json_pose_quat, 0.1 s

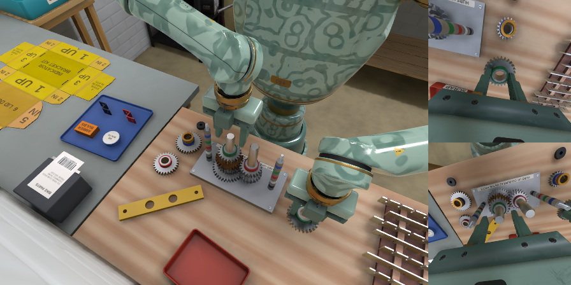R 405 -29 162, 0 0 -100, -1 100 0, 50. L 469 185 98, -1 0 -100, -1 100 0, 36. Base. Camera 726 120 625, -50 -30 -81, -49 87 -2
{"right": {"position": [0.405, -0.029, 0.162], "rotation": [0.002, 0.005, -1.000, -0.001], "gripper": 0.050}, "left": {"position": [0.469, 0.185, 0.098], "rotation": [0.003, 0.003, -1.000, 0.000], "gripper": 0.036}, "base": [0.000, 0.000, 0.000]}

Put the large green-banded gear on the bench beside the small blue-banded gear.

{"right": {"position": [0.405, -0.029, 0.129], "rotation": [0.000, 0.004, -1.000, -0.004]}, "left": {"position": [0.469, 0.183, 0.055], "rotation": [0.001, 0.003, -1.000, 0.001], "gripper": 0.026}}
